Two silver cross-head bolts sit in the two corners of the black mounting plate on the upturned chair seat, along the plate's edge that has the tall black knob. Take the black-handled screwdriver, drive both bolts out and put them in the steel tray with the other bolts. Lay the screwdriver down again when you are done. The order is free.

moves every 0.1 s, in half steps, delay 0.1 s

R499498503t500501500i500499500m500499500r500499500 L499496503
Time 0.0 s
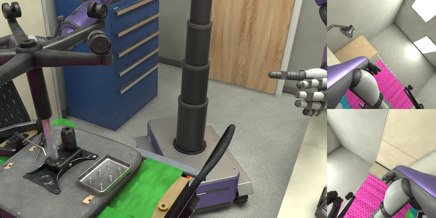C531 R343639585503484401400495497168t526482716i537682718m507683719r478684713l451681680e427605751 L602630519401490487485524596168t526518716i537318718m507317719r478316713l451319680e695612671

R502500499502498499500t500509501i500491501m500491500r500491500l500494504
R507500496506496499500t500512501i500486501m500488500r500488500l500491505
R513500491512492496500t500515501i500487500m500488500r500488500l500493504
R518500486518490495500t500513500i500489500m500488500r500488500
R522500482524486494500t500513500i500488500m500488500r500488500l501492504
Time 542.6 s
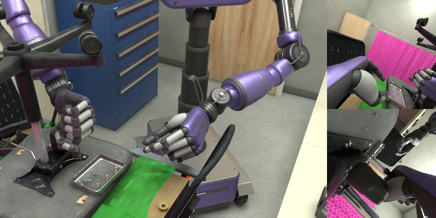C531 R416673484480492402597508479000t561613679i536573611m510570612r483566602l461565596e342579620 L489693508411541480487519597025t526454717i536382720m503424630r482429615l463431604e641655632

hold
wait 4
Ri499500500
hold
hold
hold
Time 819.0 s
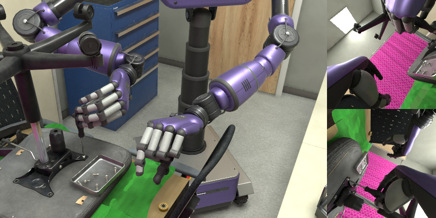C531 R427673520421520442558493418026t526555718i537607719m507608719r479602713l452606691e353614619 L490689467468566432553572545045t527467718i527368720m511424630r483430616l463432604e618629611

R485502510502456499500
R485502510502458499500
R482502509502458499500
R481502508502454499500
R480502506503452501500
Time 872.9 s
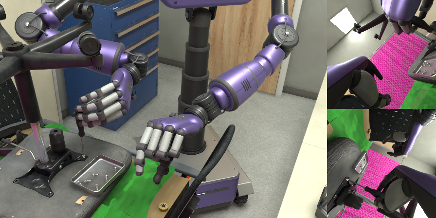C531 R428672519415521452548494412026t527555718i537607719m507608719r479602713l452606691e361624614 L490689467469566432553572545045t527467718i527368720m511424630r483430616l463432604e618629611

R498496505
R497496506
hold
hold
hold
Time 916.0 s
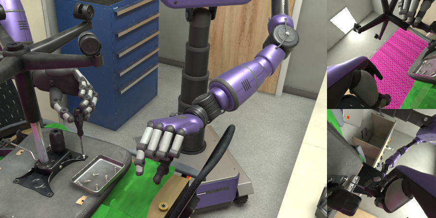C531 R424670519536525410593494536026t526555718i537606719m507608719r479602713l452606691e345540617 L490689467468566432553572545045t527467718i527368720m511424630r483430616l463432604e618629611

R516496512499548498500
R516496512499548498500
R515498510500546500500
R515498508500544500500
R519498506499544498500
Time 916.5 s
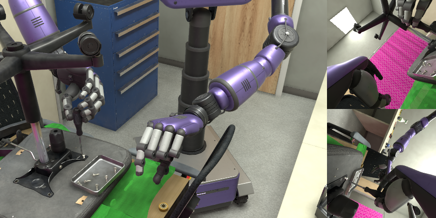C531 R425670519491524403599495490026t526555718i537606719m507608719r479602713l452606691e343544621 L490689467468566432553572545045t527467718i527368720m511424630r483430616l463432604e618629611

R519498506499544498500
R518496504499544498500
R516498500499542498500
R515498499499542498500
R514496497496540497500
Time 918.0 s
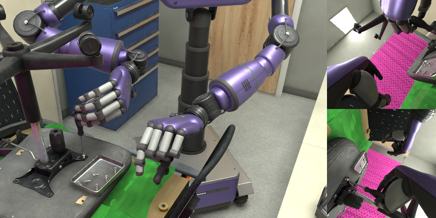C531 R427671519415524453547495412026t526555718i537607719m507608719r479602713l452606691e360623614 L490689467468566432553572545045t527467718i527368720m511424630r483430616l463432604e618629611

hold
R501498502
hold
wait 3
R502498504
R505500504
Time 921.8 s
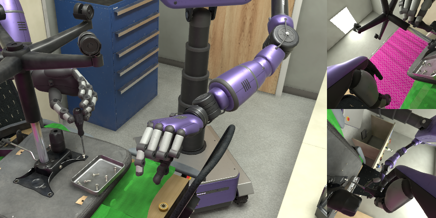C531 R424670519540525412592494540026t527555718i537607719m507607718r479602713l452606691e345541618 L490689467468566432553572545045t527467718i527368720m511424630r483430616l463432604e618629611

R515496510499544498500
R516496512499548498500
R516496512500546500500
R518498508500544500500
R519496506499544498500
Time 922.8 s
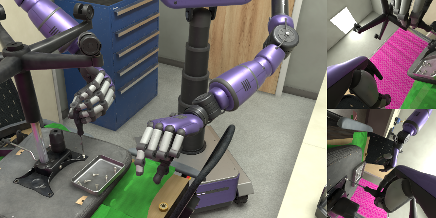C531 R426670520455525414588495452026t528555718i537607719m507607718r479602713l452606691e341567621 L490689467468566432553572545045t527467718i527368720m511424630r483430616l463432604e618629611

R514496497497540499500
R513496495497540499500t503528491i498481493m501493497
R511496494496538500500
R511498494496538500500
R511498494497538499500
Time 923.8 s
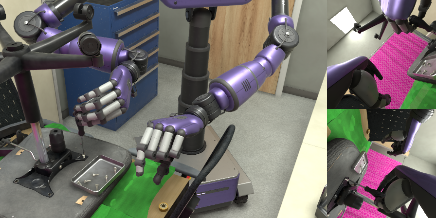C531 R427671520415525454547495412026t527555718i536607719m508607718r479602713l452606691e360623614 L490689467468566432553572545045t527467718i527368720m511424630r483430616l463432604e618629611

hold
hold
hold
R499498507
R497500511
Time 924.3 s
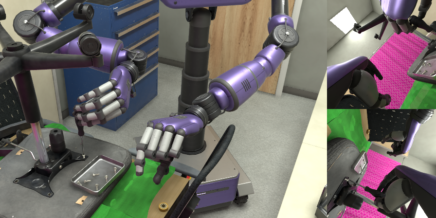C531 R427671520415525453547494412026t527555718i536607719m508607718r479602713l452606691e359623615 L490689467468566432553572545045t527467718i527368720m511424630r483430616l463432604e618629611

Rt502528492
R498498505
hold
hold
R498500501
hold
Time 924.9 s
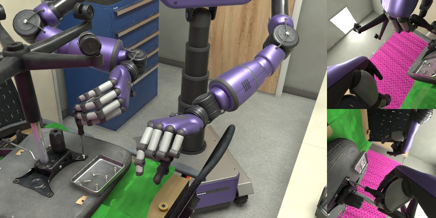C531 R427671520415525453547494412026t527555718i536607719m508608718r479602713l452606691e359622615 L490689467468566432553572545045t527467718i527368720m511424630r483430616l463432604e618629611

R500502500
R501506502
hold
hold
hold
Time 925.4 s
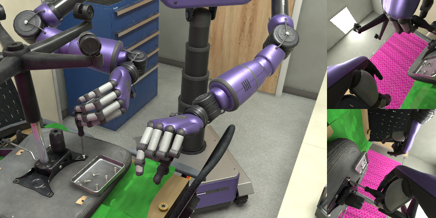C531 R427672520415525453547494412026t526555718i536607719m508608718r479602713l452606691e359623615 L490689467468566432553572545045t527467718i527368720m511424630r483430616l463432604e618629611

R496502505500488500500
R491504509500474500500
R489504513500464500500
R486502512500460500500
R485502510500458500500
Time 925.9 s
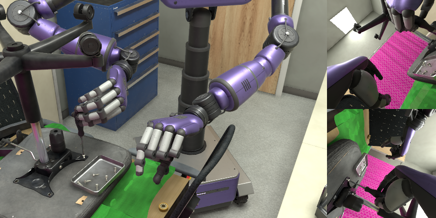C531 R427672520426524437564494423026t526555718i536607719m508608718r479602713l452606691e348603619 L490689468468566432553572545045t527467718i527368720m511424630r483430616l463432604e618629611

R484502508502456499500
R481502508502456499500
R480502506502456499500
R480502504503454501500
R480502504503452501500
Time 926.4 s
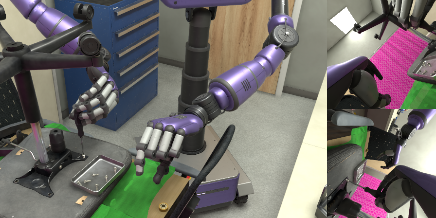C531 R426672520459523412590493456026t525555718i536607719m508608719r479602713l452606691e341564621 L490689467468566432553572545045t527467718i527368720m511424630r483430616l463432604e618629611

R477502503503450501500
R475502500501452502500
R476502497502452504500e510450490
R479502495502454504500e510468485
R480502492502456504500
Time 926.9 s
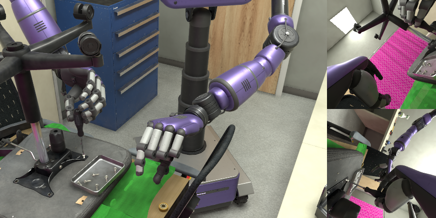C531 R424672521505523403600493503026t525555718i536607719m508608719r479602713l452606691e344543619 L490689468468566432553572545045t527467718i527368720m511424630r483430616l463432604e618629611

R482502492501456502500
R484502491501456502500
R486502491501462502500
R489500492499472503500
R494494497499488503500
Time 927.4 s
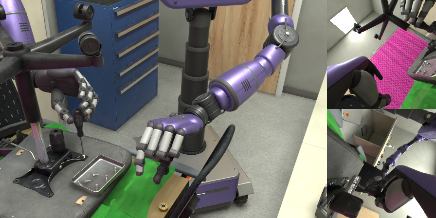C531 R423672520545524414589493544026t525555718i536607719m508608719r479602713l452606691e344545616 L490689467468566432553572545045t527467718i527368720m511424630r483430616l463432604e618629611

R498486501499502503500
R506484503499514503500
R510486506498522501500
R512492510500536500500
R513496511500546500500
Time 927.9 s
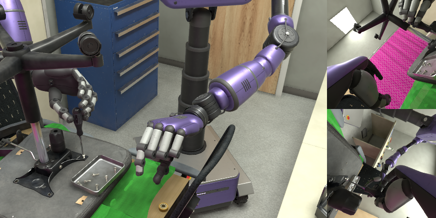C531 R423670519537525410593494537026t526555718i536607719m508608718r479602713l452606691e345539617 L490689467468566432553572545045t527467718i527368720m511424630r483430616l463432604e618629611

R518496513499548498500
R518496513499546498500t504528491i500482494m500492498
R516498509499544498500
R517496507499544498500
R519496506499544498500
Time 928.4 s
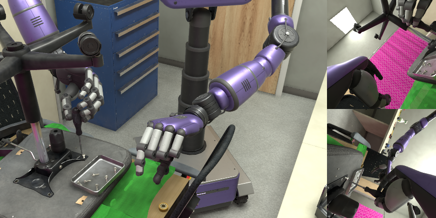C531 R424670519492525403599495490026t526555718i537607719m508608719r479602713l452606691e343545621 L490689467468566432553572545045t527467718i527368720m511424630r483430616l463432604e618629611

R519496506499544498500
R517498502499544498500
R516498500499542498500
R517496498497538499500
R515496499497538499500
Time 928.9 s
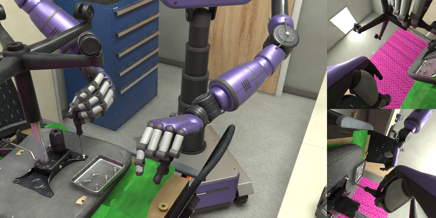C531 R425670520452525416586495449026t526555718i537607719m508608719r479602713l452606691e341573621 L490689467468566432553572545045t527467718i527368720m511424630r483430616l463432604e618629611

R514498497497538499500
R512498496497538499500
R511496494497538499500
R511496494497538499500
R511500494496538502500
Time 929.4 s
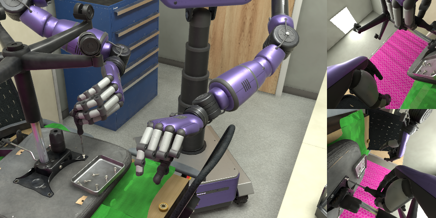C531 R426670520425526440561495421026t526555718i537607719m508608719r479602713l452606691e351610618 L490689467468566432553572545045t527467718i527368720m511424630r483430616l463432604e618629611

R509502495496530502500
R506504499
R501500502497502499500
hold
hold
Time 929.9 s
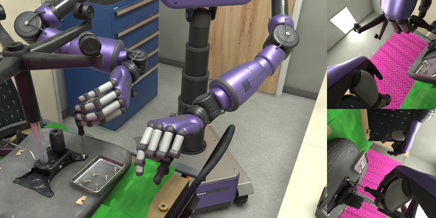C531 R427671520415525454546495412026t526555718i537607719m508608719r479602713l452606691e360624615 L490689467468566432553572545045t527467718i527368720m511424630r483430616l463432604e618629611

hold
hold
R498498501
R496498497
hold
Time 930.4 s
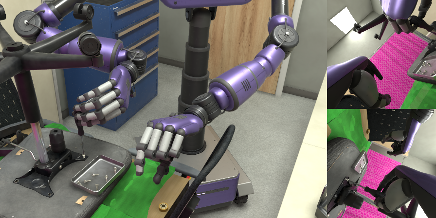C531 R427671519415525453547494412026t526555718i537607719m508608719r479602713l452606691e359623616 L490689467468566432553572545045t527467718i527368720m511424630r483430616l463432604e618629611

hold
hold
R502498504
R502500504
R502504504
R499506503
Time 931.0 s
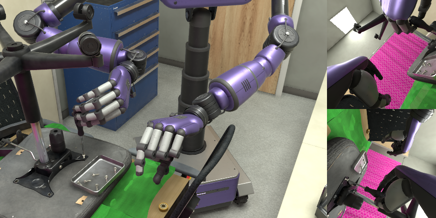C531 R427671519415525453547494412026t526555718i537607719m508608719r479602713l452606691e359624616 L490689467468566432553572545045t527467718i527368720m511424630r483430616l463432604e618629611

hold
hold
hold
R497502506500488500500
R493504508500474500500
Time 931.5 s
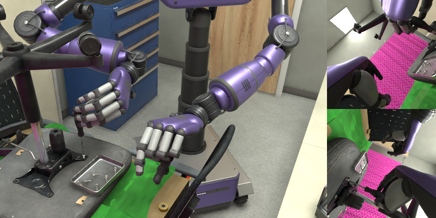C531 R427672519416525452548494412026t526556718i537607719m507608719r479602713l452606691e358622616 L490689467468566432553572545045t527467718i527368720m511424630r483430616l463432604e618629611

R490504510500464500500
R488504511500460500500
R488502511502458499500
R487502509502458499500
R484502508502458499500
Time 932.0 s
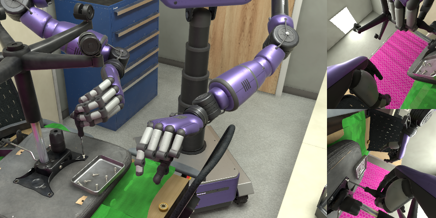C531 R427672519437524426575494434026t526556718i537607719m507608719r479602713l452606691e344588621 L490689467468566432553572545045t527467718i527368720m511424630r483430616l463432604e618629611

R484502508502454499500
R483502507502452499500t506528491m500491496
R480502506503452501500
R479502502503452501500
R478502501503454501500
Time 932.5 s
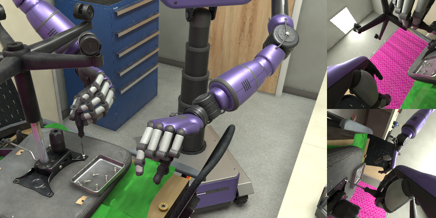C531 R426672520476524406596493473026t526556718i537607719m507608719r479602713l452606691e342553620 L490689467468566432553572545045t527467718i527368720m511424630r483430616l463432604e618629611

R479502500501454502500e509450491
R481502499501454502500e510470485
R482502496501456502500e507488487
R483502493501456502500e503504489
R485502492501456502500
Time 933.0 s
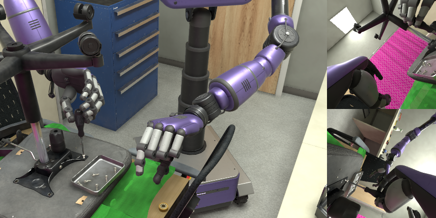C531 R425672520520524405598494519026t526556718i537607719m507608719r479602713l452606691e345542617 L491689467468566432553572545045t527467718i527368720m511424630r483430616l463432604e618629611

R486504494501462502500
R488502495501470502500
R494496497501484502500
R497488499
R504484503500510500500
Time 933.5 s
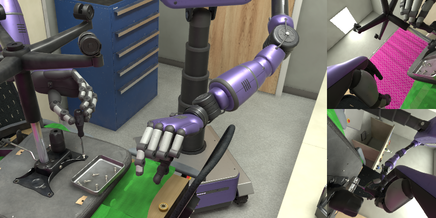C531 R424672519548525416588494548026t526556718i537607719m507608719r479602713l452606691e345543615 L490689467468566432553572545045t527467718i527368720m511424630r483430616l463432604e618629611

R507486505498520501500
R512492510498534501500
R513494511499544498500
R514496513499548498500
R516498512500548500500
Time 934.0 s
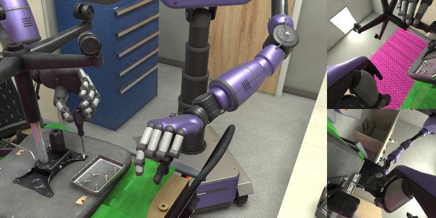C531 R424669518521525405598494520026t528556718i537607719m507608719r479602713l452606691e345539618 L490689467468566432553572545045t527467718i527368720m511424630r483430616l463432604e618629611

R516498509500546500500
R518498508499544498500
R517498507499544498500
R516498505499544498500
R517496502499542498500
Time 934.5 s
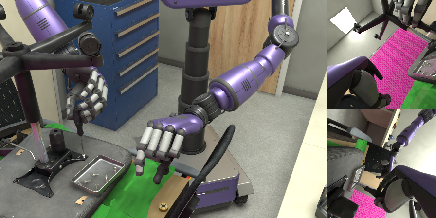C531 R425670519476525406596495474026t528556718i537607719m507608719r479602713l452606691e342553621 L490689467468566432553572545045t527467718i527368720m511424630r483430616l463432604e618629611

R517496502499540498500
R514498501499538498500
R513498500497536499500
R512498496497536499500e521658505
R512498496497536499500e532664505
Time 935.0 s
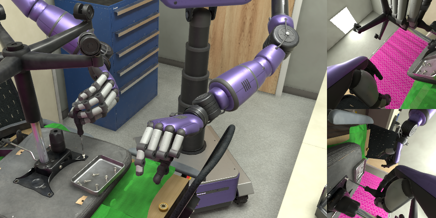C531 R426669519442525422579495439026t528556718i537607719m507608719r479602713l452606691e343585621 L490689467468566432553572545045t527467718i527368720m511424630r483430616l463432604e618629611

R508498498497536499500t503528491
R511494494496534500500
R509500495497536499500
R508502494497536499500
R507504496498524501500
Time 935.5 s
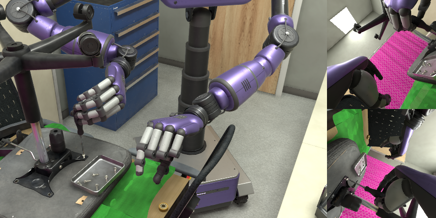C531 R426670519419526447553495415026t527556718i537607719m507608719r479602713l452606691e357622620 L490689467468566432553572545045t527467718i527368720m511424630r483430616l463432604e618629611

R504502500
R500500504
hold
hold
hold
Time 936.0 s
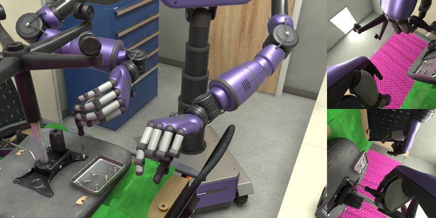C531 R427671519415525453547495412026t527556718i537607719m507608719r479602713l452606691e360627620 L490689467468566432553572545045t527467718i527368720m511424630r483430616l463432604e618629611

R497498504
R495498507t502528491
hold
hold
hold
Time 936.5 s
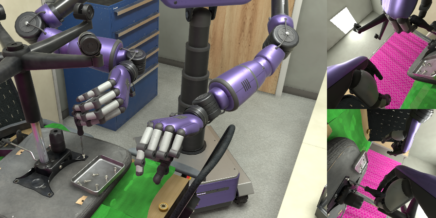C531 R426671520415525453547494412026t527556718i537607719m507608719r479602713l452606691e359626620 L490689467468566432553572545045t527467718i527368720m511424630r483430616l463432604e618629611

R500500504
hold
R502504504
R501506502
hold
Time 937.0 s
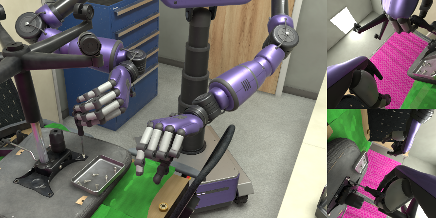C531 R427672520415525453547494412026t527556718i537607719m507608719r479602713l452606691e359627620 L490689467468566432553572545045t527467718i527368720m511424630r483430616l463432604e618629611

hold
hold
R496502505500488500500
R493504508500474500500
R488504511500466500500
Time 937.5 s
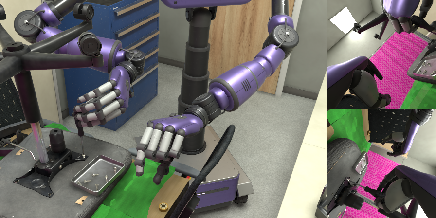C531 R427672520420524446555494416026t526556718i537607719m507608719r479602713l452606691e355620621 L491689467468566432553572545045t527467718i527368720m511424630r483430616l463432604e618629611

R486504512500462500500
R487504509502460499500
R487502509502460499500
R484502508502462499500
R483502507503460501500
